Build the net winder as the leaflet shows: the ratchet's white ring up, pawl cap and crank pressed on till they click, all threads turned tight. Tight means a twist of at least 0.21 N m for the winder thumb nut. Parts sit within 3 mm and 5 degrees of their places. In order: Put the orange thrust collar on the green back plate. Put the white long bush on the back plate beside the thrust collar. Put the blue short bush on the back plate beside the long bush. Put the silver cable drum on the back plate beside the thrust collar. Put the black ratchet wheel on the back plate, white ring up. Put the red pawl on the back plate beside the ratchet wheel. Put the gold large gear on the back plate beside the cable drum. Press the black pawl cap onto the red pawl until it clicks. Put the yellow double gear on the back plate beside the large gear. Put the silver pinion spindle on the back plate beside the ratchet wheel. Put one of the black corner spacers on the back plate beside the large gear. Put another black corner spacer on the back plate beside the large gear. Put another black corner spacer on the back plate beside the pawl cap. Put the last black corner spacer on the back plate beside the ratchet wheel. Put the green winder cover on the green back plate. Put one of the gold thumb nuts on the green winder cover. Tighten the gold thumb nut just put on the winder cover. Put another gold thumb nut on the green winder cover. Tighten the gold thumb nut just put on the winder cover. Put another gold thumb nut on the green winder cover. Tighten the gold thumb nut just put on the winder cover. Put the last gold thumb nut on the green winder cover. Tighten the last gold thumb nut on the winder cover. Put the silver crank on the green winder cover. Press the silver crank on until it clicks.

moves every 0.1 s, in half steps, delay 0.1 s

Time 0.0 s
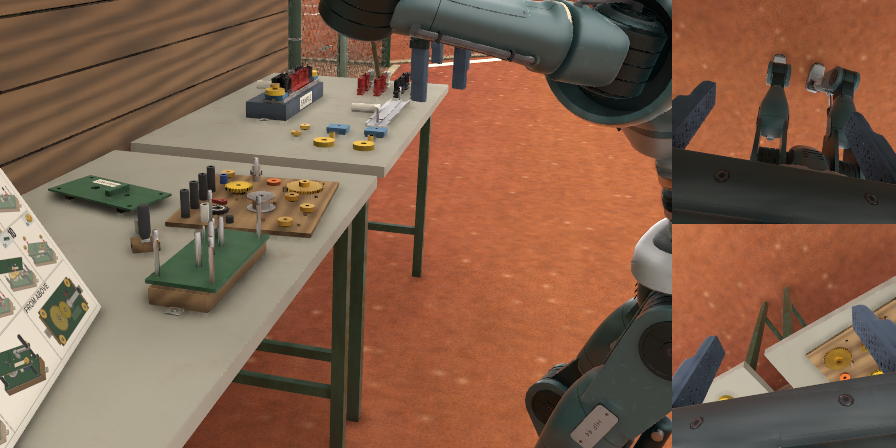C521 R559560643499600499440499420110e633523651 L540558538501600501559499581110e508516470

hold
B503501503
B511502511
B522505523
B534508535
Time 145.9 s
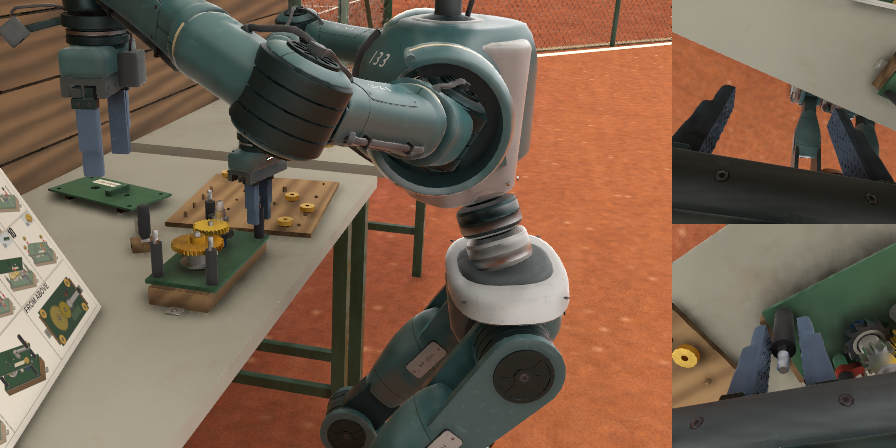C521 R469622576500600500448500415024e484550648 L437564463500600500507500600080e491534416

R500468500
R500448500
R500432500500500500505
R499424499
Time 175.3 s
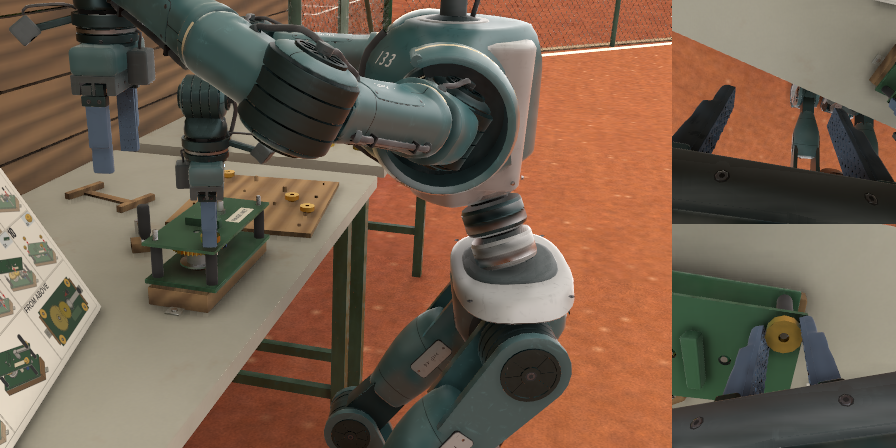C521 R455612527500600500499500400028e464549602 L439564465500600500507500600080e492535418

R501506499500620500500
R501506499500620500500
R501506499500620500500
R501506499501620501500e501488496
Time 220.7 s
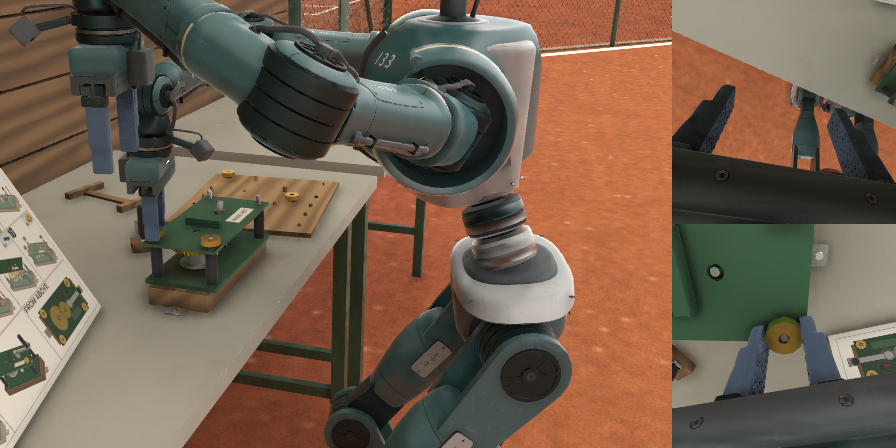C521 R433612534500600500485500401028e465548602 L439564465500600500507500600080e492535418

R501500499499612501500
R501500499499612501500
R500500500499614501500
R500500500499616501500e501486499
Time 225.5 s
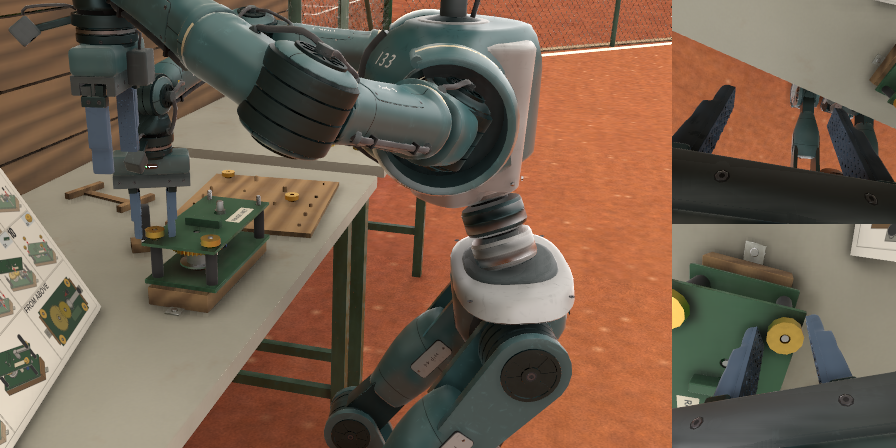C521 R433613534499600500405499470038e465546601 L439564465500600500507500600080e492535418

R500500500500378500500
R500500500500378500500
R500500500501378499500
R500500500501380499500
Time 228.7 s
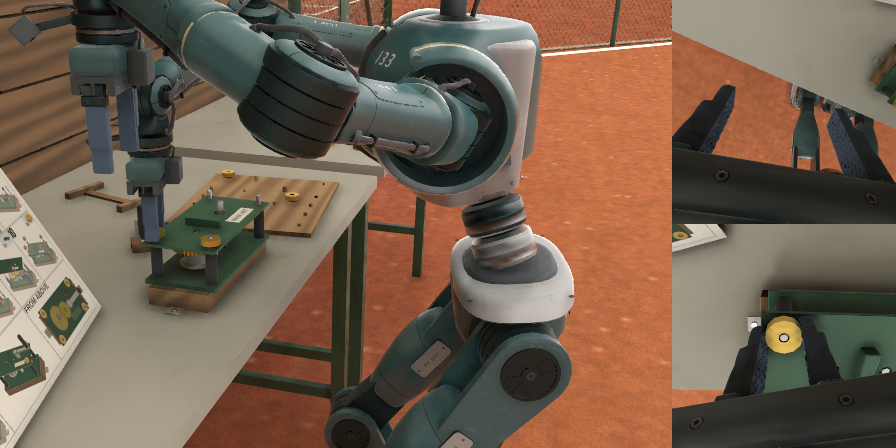C521 R433613534500600500513500599028e465540599 L439564465500600500507500600080e492535418

R501500499501622501500
R501498499500622503500
R501498499499620501500
R503498500499622501500e505476491
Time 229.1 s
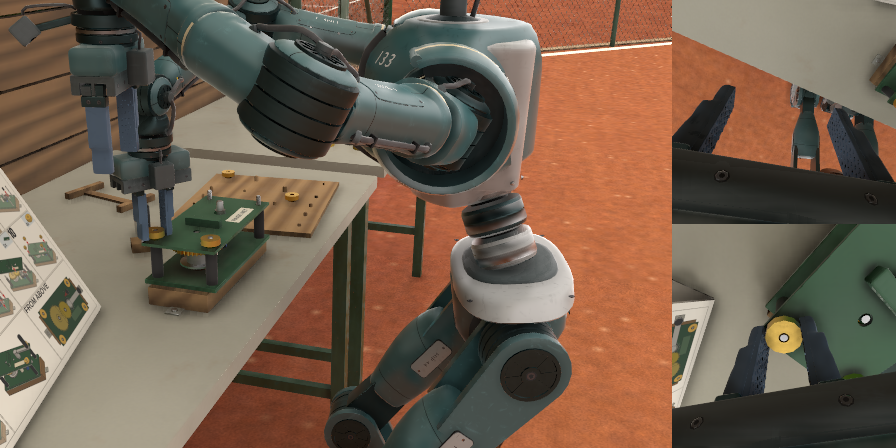C521 R433613534500600500585500553028e466537598 L439564465500600500507500600080e492535418

R503498500499612501500
R501498499500572500500
R501498499500526500500
hold
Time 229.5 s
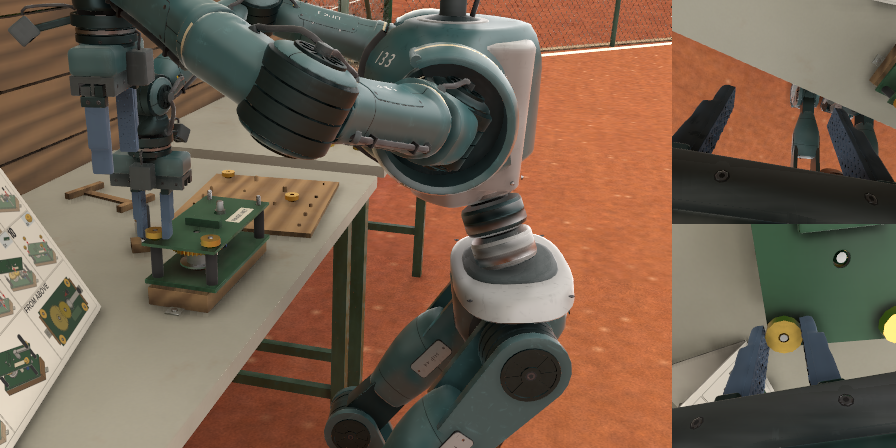C521 R433613534500600500598500482028e467534597 L439564465500600500507500600080e492535418

R503498500500500500500
hold
R503498500500500500510
hold
hold
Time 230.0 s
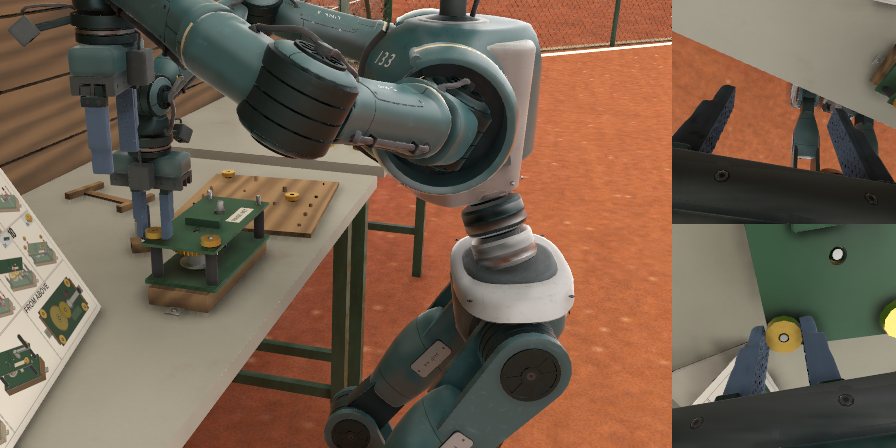C521 R433613534500600500598500479030e467533597 L439564465500600500507500600080e492535418

hold
R497500500500490500500
R500500500500450500500
R500500500500406500500
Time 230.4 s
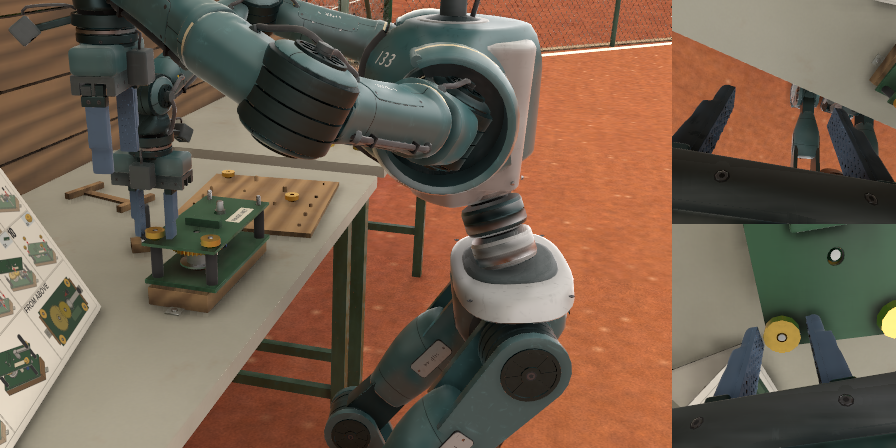C521 R433612534500600500598500482038e467533597 L439564465500600500507500600080e492535418

R499502501500384500500
R499502501501382499500
R500500500501378499500
R500500500500380500500
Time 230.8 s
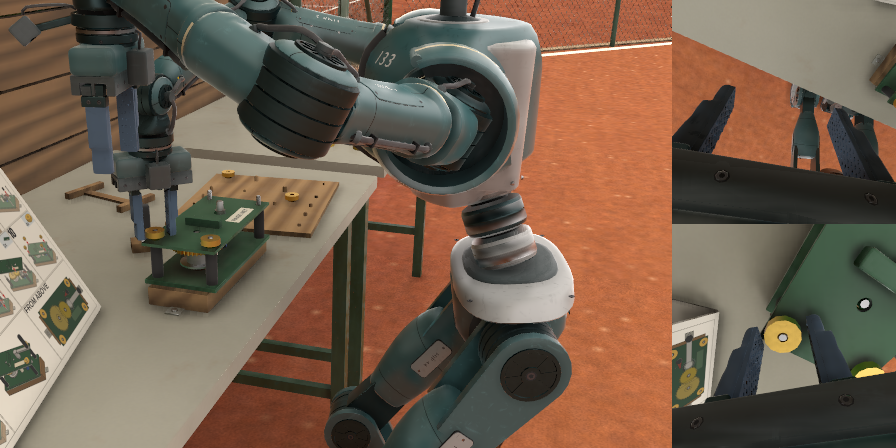C521 R433613534500600500583500555038e466537598 L439564465500600500507500600080e492535418

R500500500500378500500
R500500500500378500500
R500500500501380499500
R500500500501378499500
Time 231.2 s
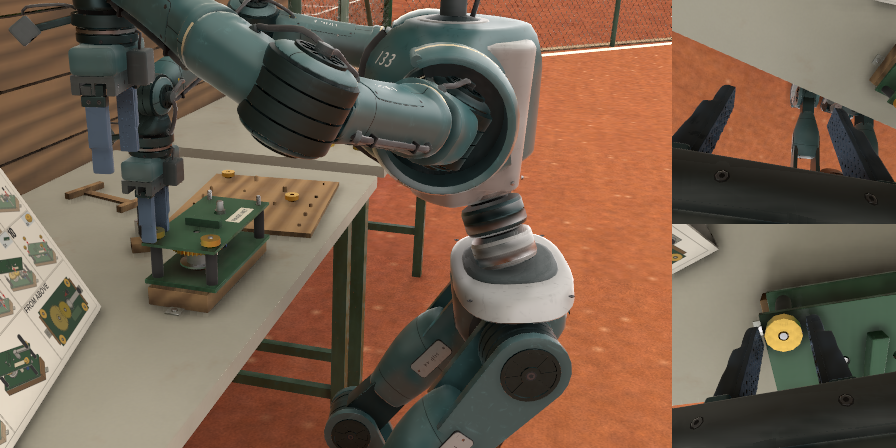C521 R433613534499600500510500599038e465541600 L439564465500600500507500600080e492535418

R500500500500380500500
R500500500499378499500
R500500500500380497500
R500500500501378499500
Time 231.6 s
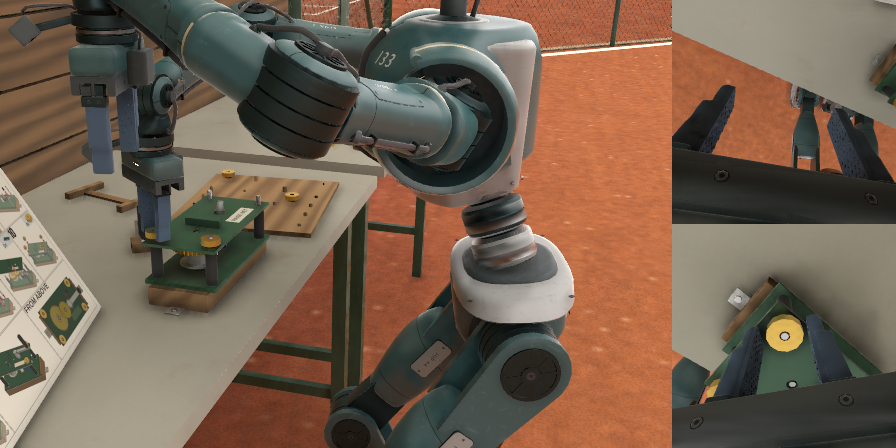C521 R433613534500600500430500571038e465544601 L439564465500600500507500600080e492535418

R499500499500380500500e500502500
R500500500500378500500
R500500500500378500500
R500500500501380499500
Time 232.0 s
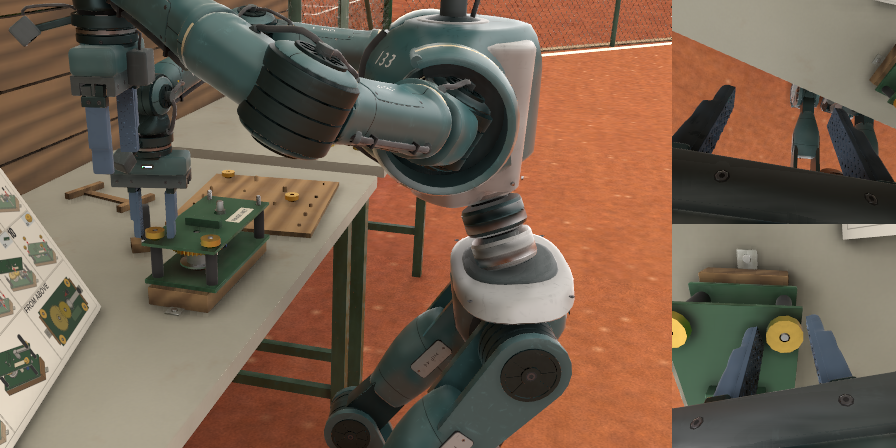C521 R433613534500600500401500490038e465545601 L439564465500600500507500600080e492535418

R500500500501378499500
R501500499500378500500
R500500500499378499500
R500500500501378499500
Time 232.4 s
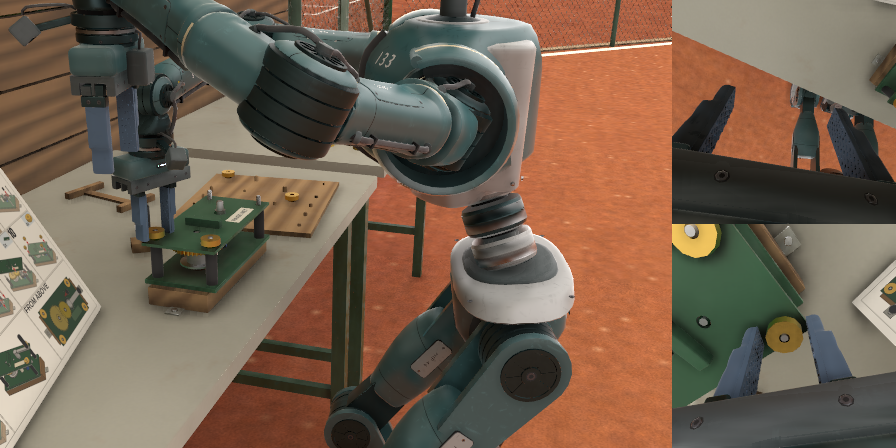C521 R433613534499600500445500417038e465547602 L439564465500600500507500600080e492535418

R500500500501378499500
R500500500501378499500
R499500501500380500500
R500500500500388500481
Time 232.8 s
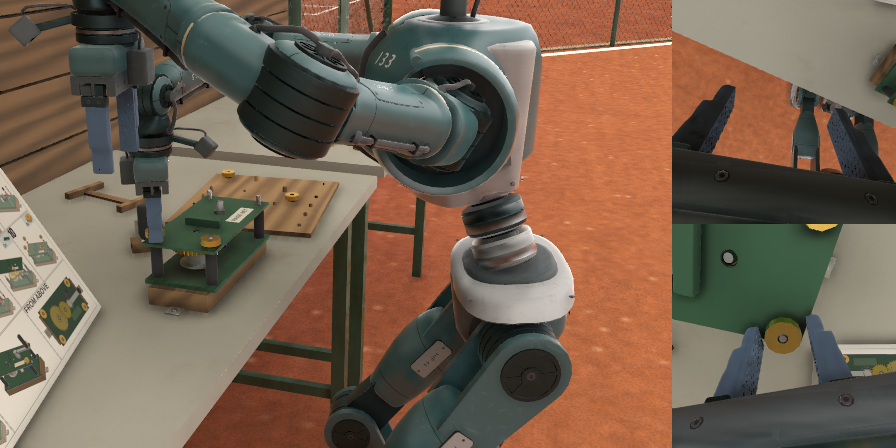C521 R433613534500600500530500405038e464549602 L439564465500600500507500600080e492535418

R500500500500428500500
R500500500500472500500
hold
R501500499500508500500
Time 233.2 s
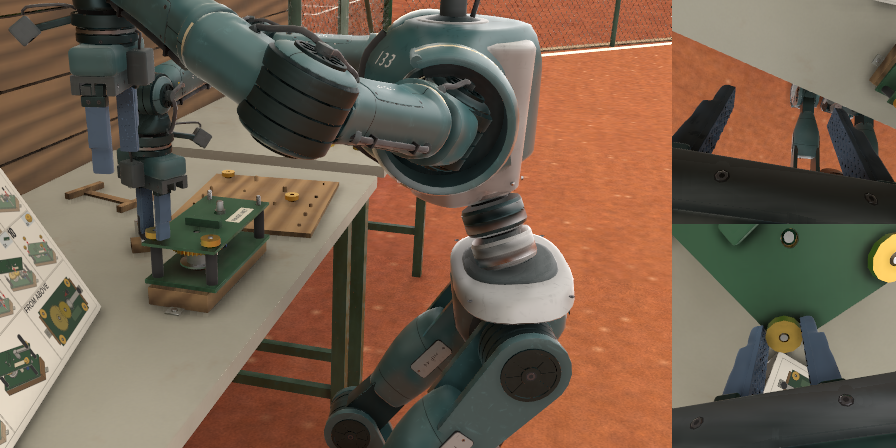C521 R433612534499600500575500433028e464550602 L439564465500600500507500600080e492535418

R501500499500550500500
R501500499500594500500e500490494
R501500499500616500500
R501500499500620500500
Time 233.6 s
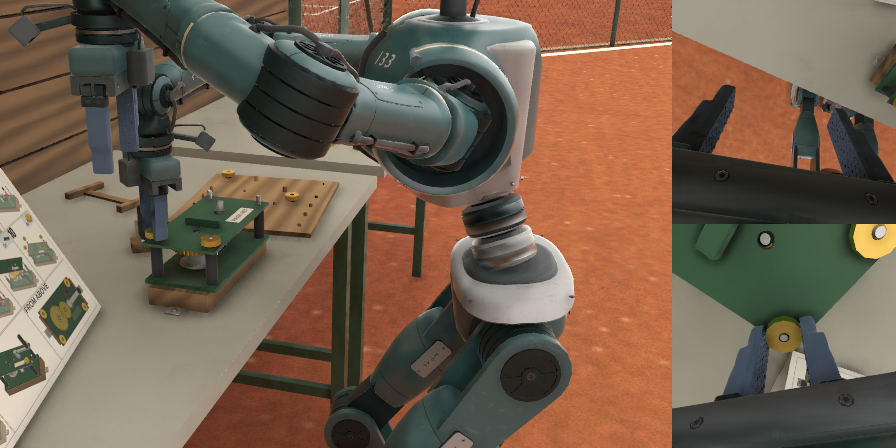C521 R433612534500600500548500412028e464549602 L439564465500600500507500600080e492535418

R501500499500620500500
R501500499499622501500
R501500499499624501500
R501500499499620501500
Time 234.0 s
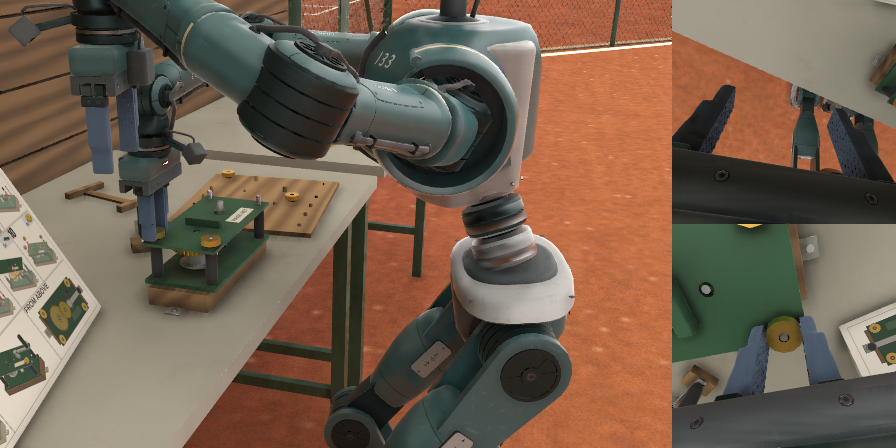C521 R433613534500600500462500408028e465548602 L439564465500600500507500600080e492535418

R501500499499620501500e501486499
R501500499499620501500
R501500499499622501500
R501500499499622501500
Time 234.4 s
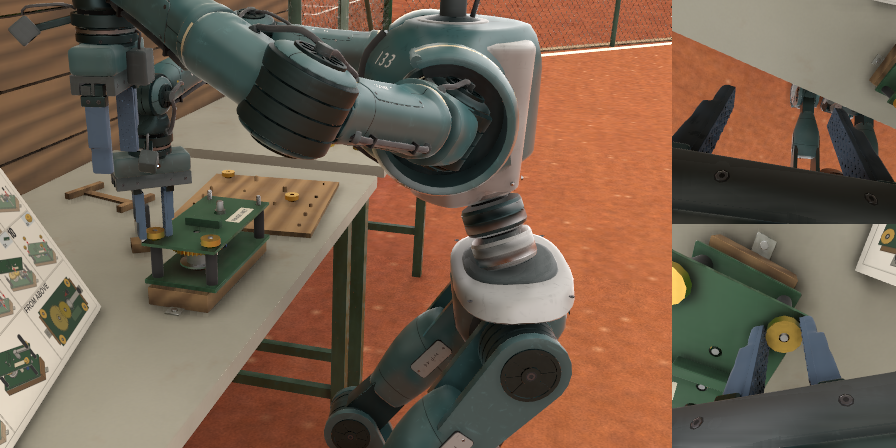C521 R433613534500600500405500470028e465546601 L439564465500600500507500600080e492535418

R503500500499620501500
R503500500501622501500
R503500500501622501500
R503500500500622500500e501484493
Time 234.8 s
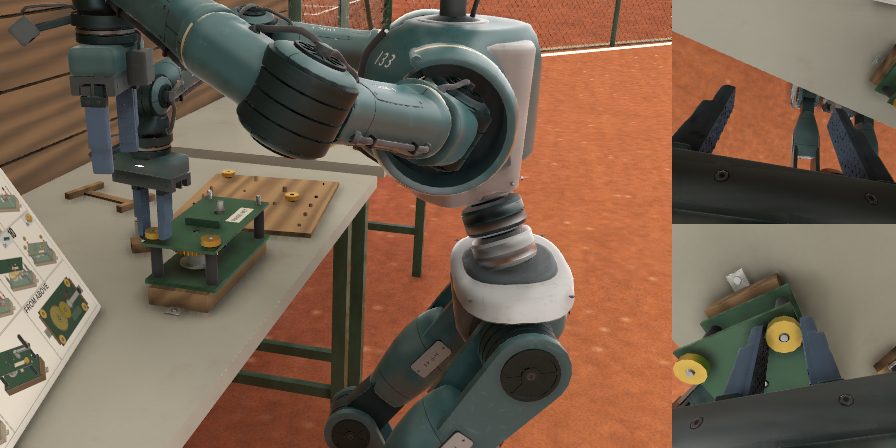C521 R433613534500600500416500555028e465545601 L439564465500600500507500600080e492535418

R503500500500622500500
R503500500500620500500
R503500500500622500500
R503500500500622500500
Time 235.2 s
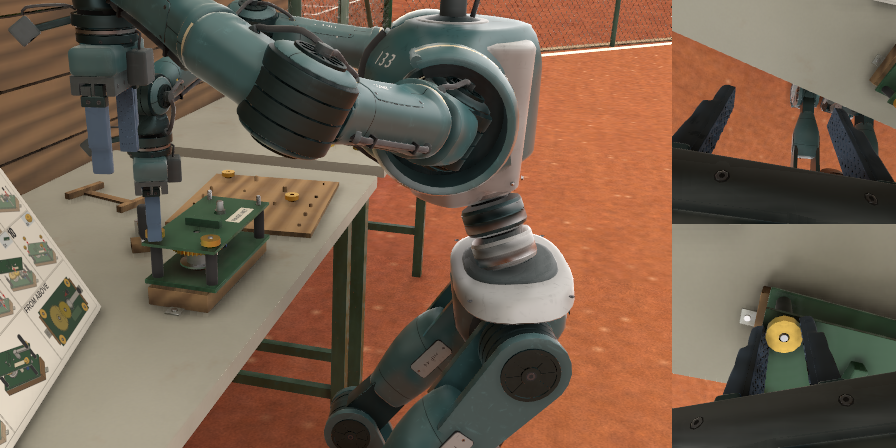C521 R433613534500600500490500600028e465542600 L439564465500600500507500600080e492535418

R503500500501622501500
R503500500501620501500
R503500500499620501500e504476490
R504498498499622501500
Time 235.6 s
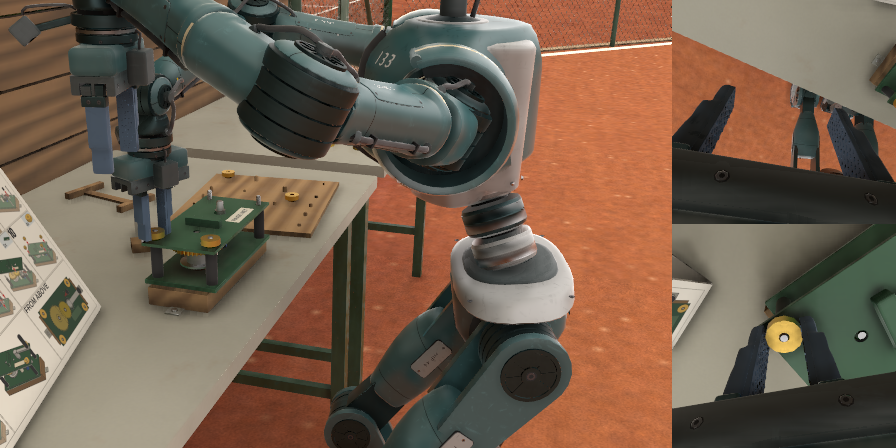C521 R433613534500600500571500571028e466539599 L439564465500600500507500600080e492535418

R501498499500620500500
R501498499500612500500
R501498499500570500500
R501498499500528500500
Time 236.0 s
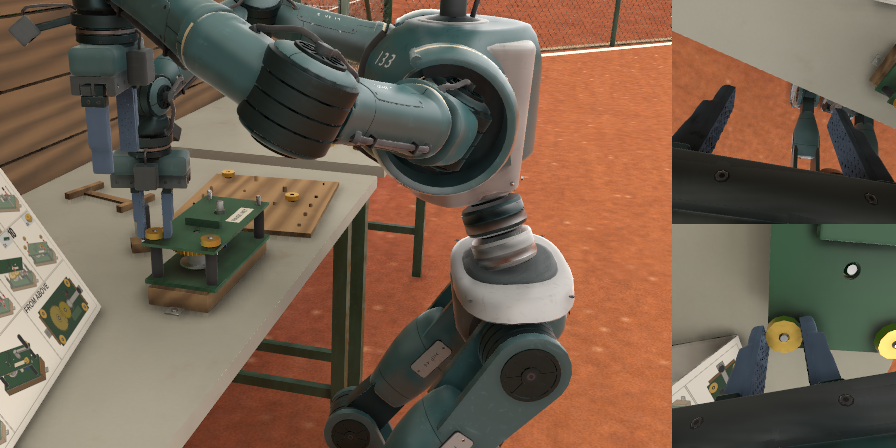C521 R433613534500600500600500492028e467534597 L439564465500600500507500600080e492535418

hold
hold
R501498499500500500510
hold
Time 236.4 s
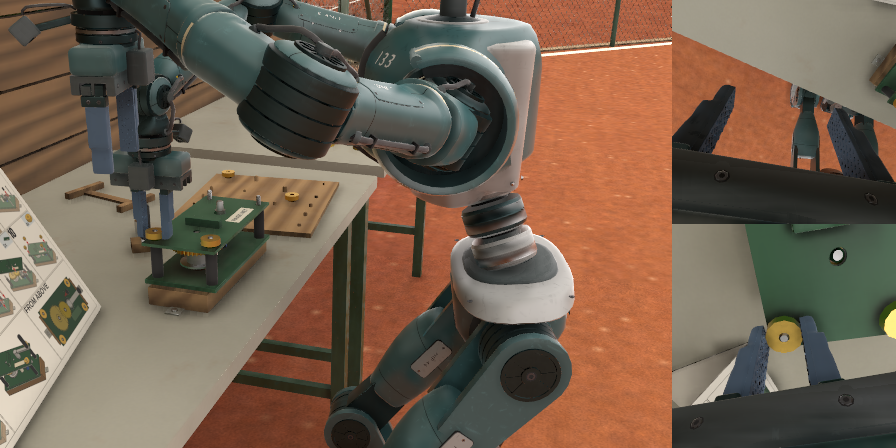C521 R433613534500600500598500480028e467534597 L439564465500600500507500600080e492535418

hold
hold
R500500500500492500500
R500500500500454500500
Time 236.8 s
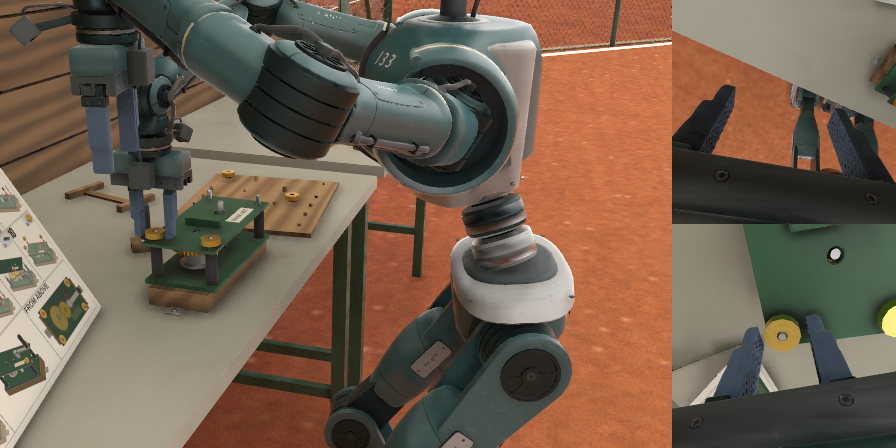C521 R433613534500600500598500480038e467534597 L439564465500600500507500600080e492535418

R500500500500414500500
R499502501500394500500
R500502500500390500500
R500500500500388500500
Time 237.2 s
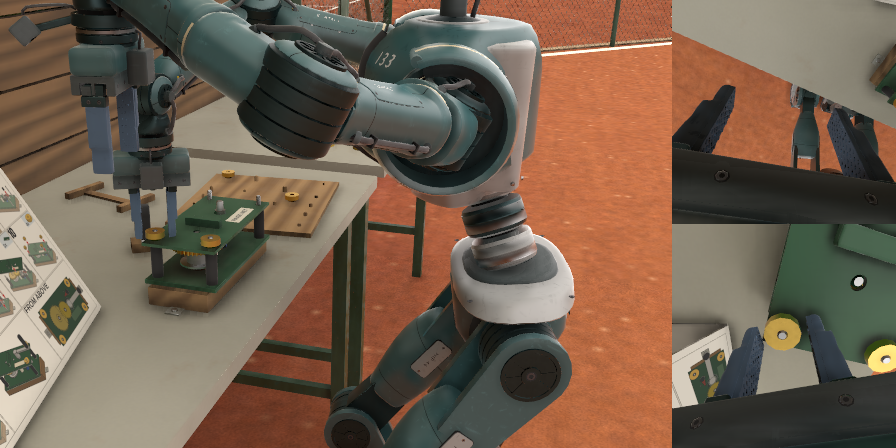C521 R433613534500600500595500531038e466536598 L439564465500600500507500600080e492535418

R500500500500388500500
R500500500501386499500
R500500500501388499500
R500500500500390500500
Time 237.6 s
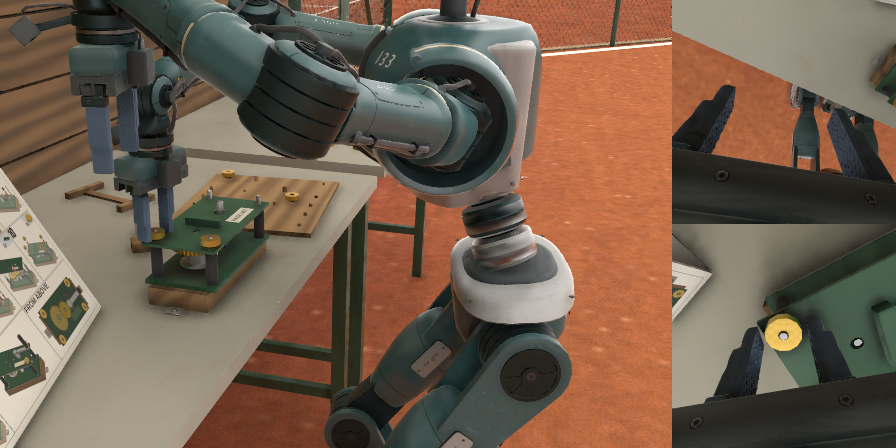C521 R433613534500600500542500591038e466540599 L439564465500600500507500600080e492535418

R499500501500390500500
R500500500500388500500
R500500500501388499500
R500500500500390497500
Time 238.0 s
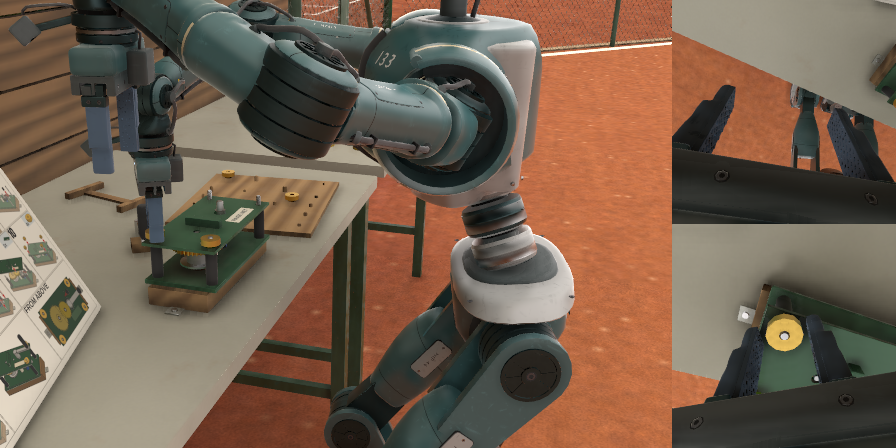C521 R433613534499600500463500593038e465543600 L439564465500600500507500600080e492535418

R500500500499388499500
R500500500500388500500
R501500499500388500500
R500500500500388500500e500502503
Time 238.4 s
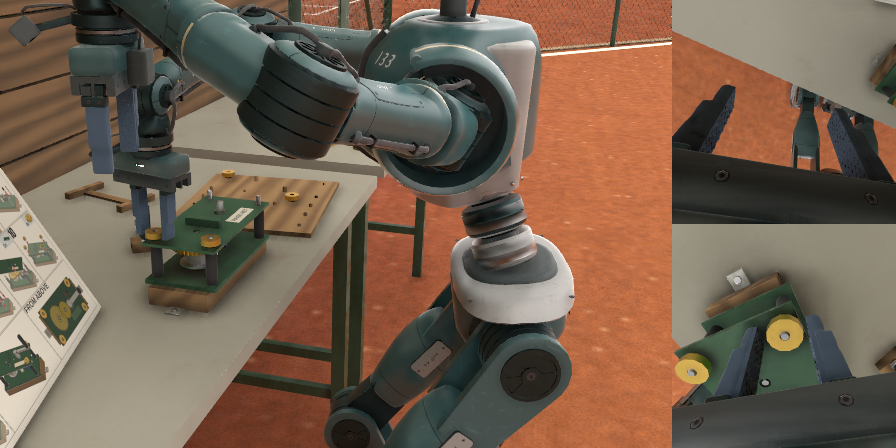C521 R433612534500600500407500538038e465545601 L439564465500600500507500600080e492535418

R500500500500398500481
R500500500500434500500
R500500500501474499500
R503500500501496499500
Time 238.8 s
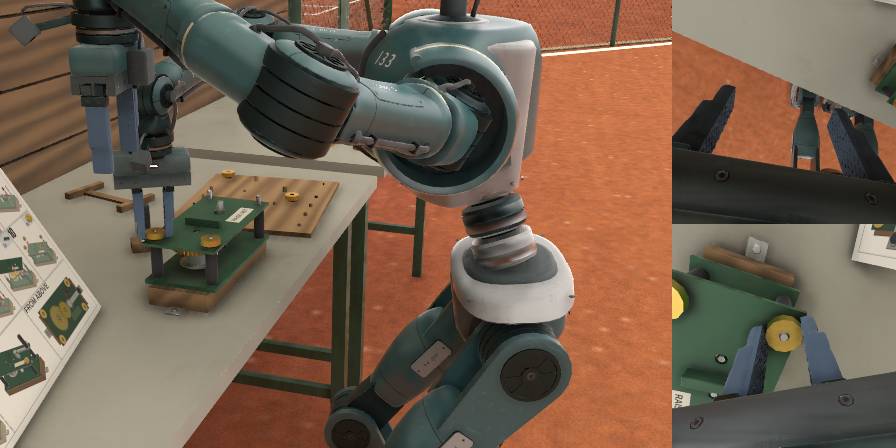C521 R433612534499600499405499470029e465546601 L439564465500600500507500600080e492535418

R501500499500508500500
R501500499500548500500
R501500499500590500500
R503500500500612500500
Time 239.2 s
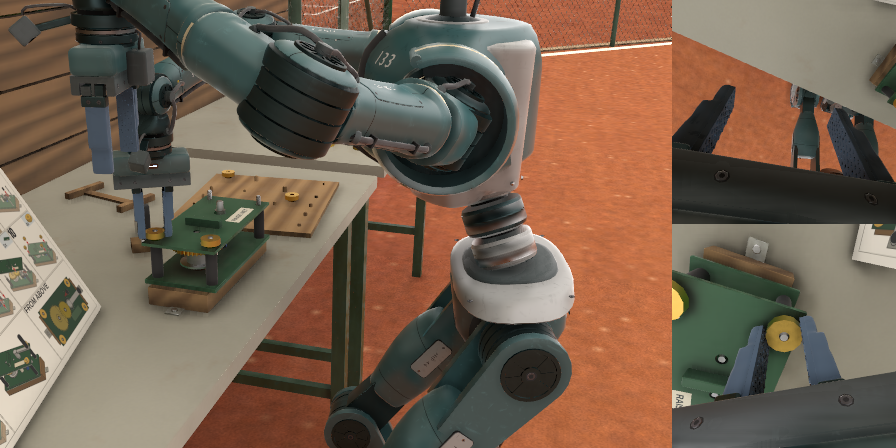C521 R433612534500600500402500482028e465546601 L439564465500600500507500600080e492535418

R503500500499616501500
R503500500499616501500
R503500500500616500500e501484493
R503500500500618500500
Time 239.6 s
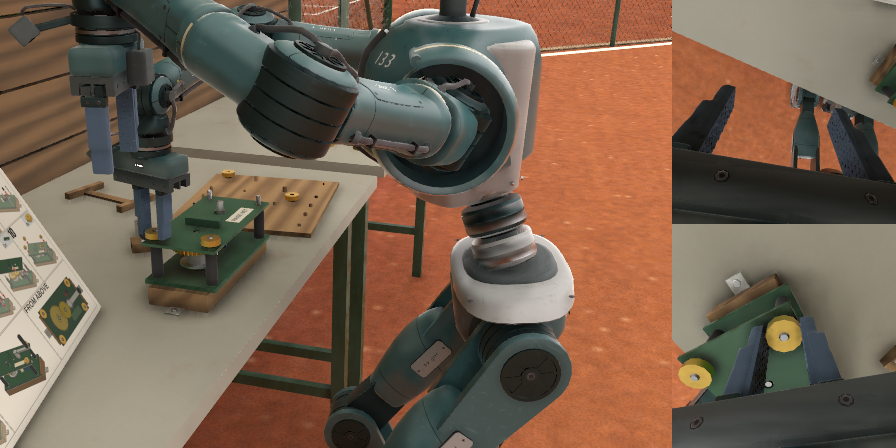C521 R433613534500600499420500560028e465544601 L439564465500600500507500600080e492535418

R503500500500618500500
R503500500500618500500
R503500500500616500500
R503500500500614500500
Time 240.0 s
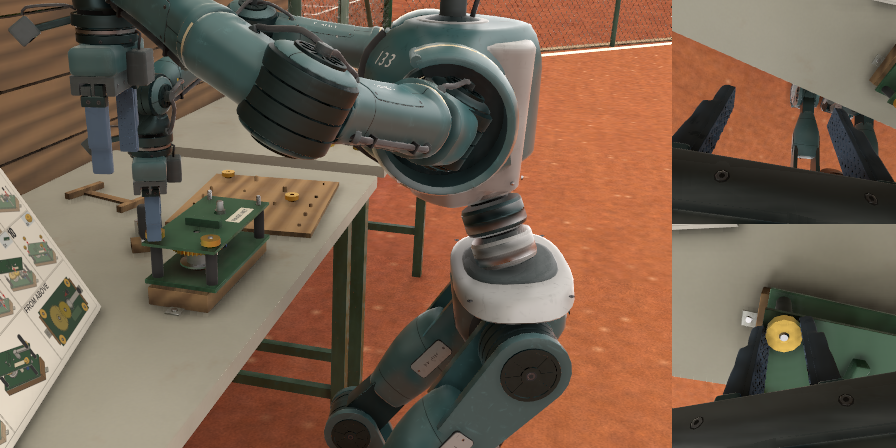C521 R433613534500600500494500600028e465541600 L439564465500600500507500600080e492535418

R503500500500618500500
R503500500500616500500
R503500500500610500500
R501500499500570500500
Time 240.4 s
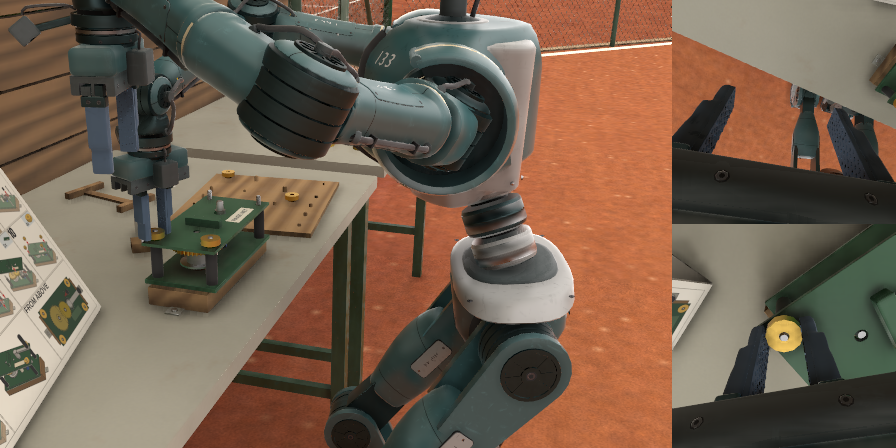C521 R433613534500600500570500571028e466539599 L439564465500600500507500600080e492535418

R500500500500530500500
R501500501500508500500
hold
hold
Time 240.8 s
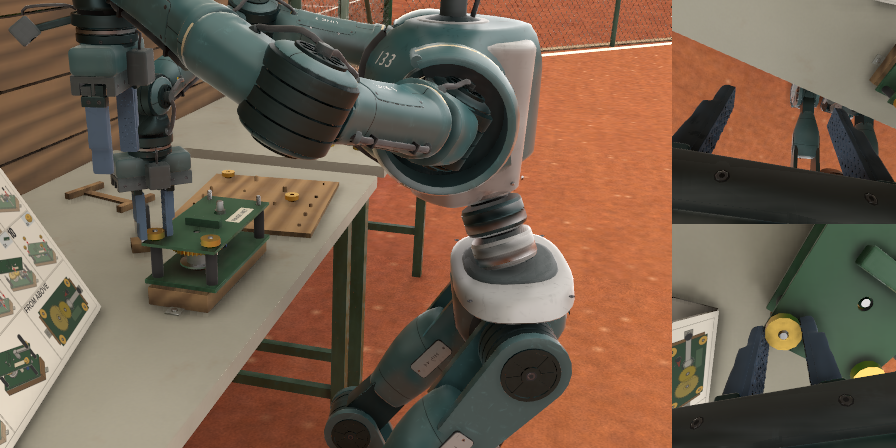C521 R433613533500600500589500546029e466538599 L439564465500600500507500600080e492535418

R501500501500502500510
R501500501500502500507
hold
hold
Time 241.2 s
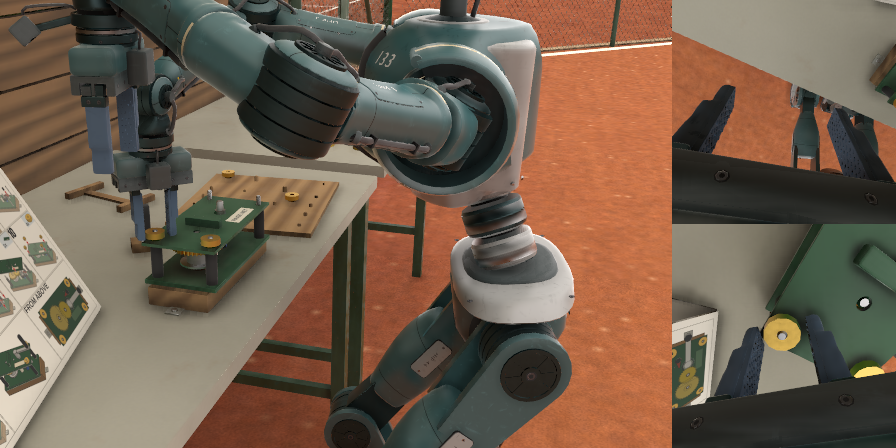C521 R434613534500600500589500546038e466538599 L439564465500600500507500600080e492535418

R499496501
R502482504500494500500
R505468513501484499506
R516470539501464499500e510474542
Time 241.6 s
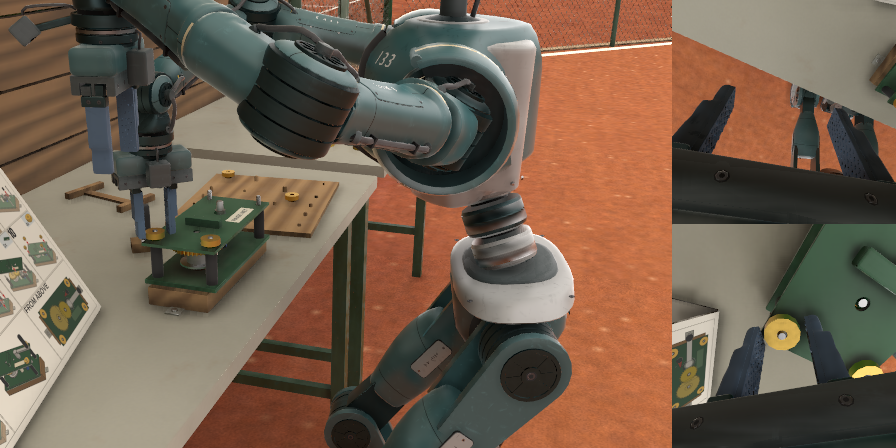C521 R434611534500600500588500547036e466537599 L439564465500600500507500600080e492535418

R527478571500442500500
R536488591500430500500
R541494597500424500500
R541498600501422499500
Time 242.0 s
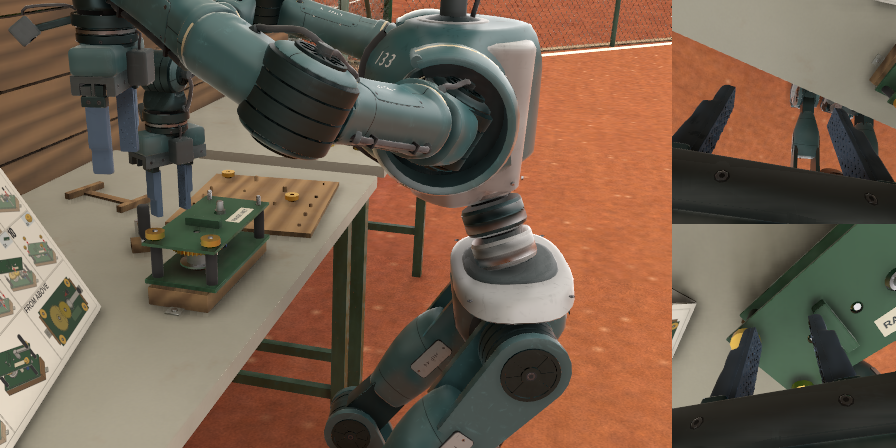C521 R439606547500600500565500576042e469533613 L439564465500600500507500600080e492535418

R539500599500422497500
R541500597500422497500
R541500597501422499500
R539500599501422499500
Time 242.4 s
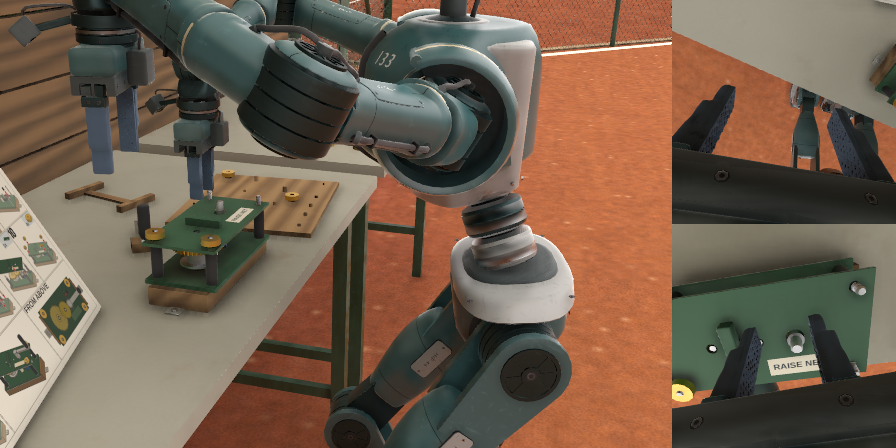C521 R448606568500600500514500599042e478534635 L439564465500600500507500600080e492535418

R539500599501422499500e569510585
R541500600501422499500e577512582
R541500597500422500500e585520579
R541500597500422497500e591526573
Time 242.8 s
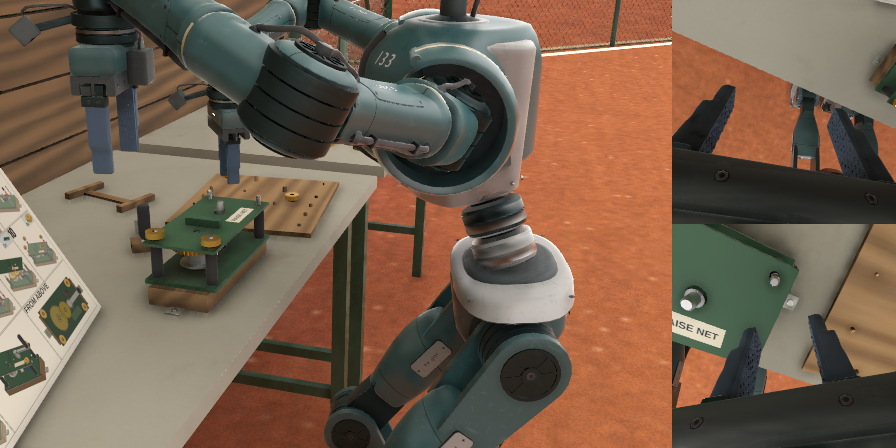C521 R457606589500600500458500591042e493537653 L439564465500600500507500600080e492535418

R539500599501420499500e596528564
R539500599501422499500e600530554
R541500597501422499500
R539500599501420499500
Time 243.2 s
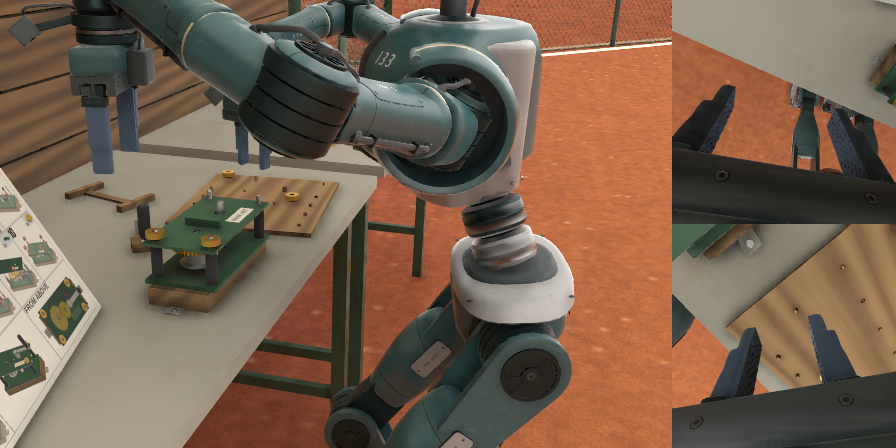C521 R466606609500600500416500554042e514543667 L439564465500600500507500600080e492535418

R541502597500422497500
R539508599500420497500
R538518595500420500500
R533542582500420500500
